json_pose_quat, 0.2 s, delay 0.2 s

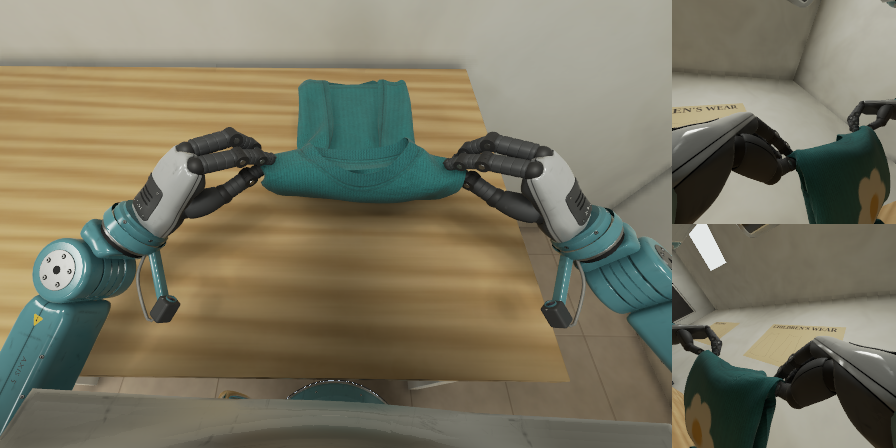R 414 -129 990, 53 79 -30, 17 24 96, 0, tips 16 43 123, 22 56 125, 4 50 123. L 407 104 992, 60 -75 -29, -18 23 -96, 0, tips 17 -44 122, 21 -58 126, 3 -50 123. Base. Camera 167 3 1269, 51 2 -86, 5 -100 0
{"right": {"position": [0.414, -0.129, 0.990], "rotation": [0.172, 0.236, 0.770, 0.568], "gripper": 0.000, "thumb": [0.016, 0.043, 0.123], "index": [0.022, 0.056, 0.125], "middle": [0.004, 0.050, 0.123]}, "left": {"position": [0.407, 0.104, 0.992], "rotation": [0.199, -0.265, 0.760, -0.560], "gripper": 0.000, "thumb": [0.017, -0.044, 0.122], "index": [0.021, -0.058, 0.126], "middle": [0.003, -0.050, 0.123]}, "base": [0.000, 0.000, 0.000]}

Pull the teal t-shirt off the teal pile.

{"right": {"position": [0.387, -0.130, 0.949], "rotation": [0.157, 0.228, 0.789, 0.548], "thumb": [0.021, 0.077, 0.103], "index": [0.019, 0.030, 0.112], "middle": [0.005, 0.042, 0.118]}, "left": {"position": [0.378, 0.102, 0.951], "rotation": [0.181, -0.255, 0.781, -0.541], "thumb": [0.021, -0.077, 0.102], "index": [0.019, -0.028, 0.111], "middle": [0.005, -0.042, 0.118]}}
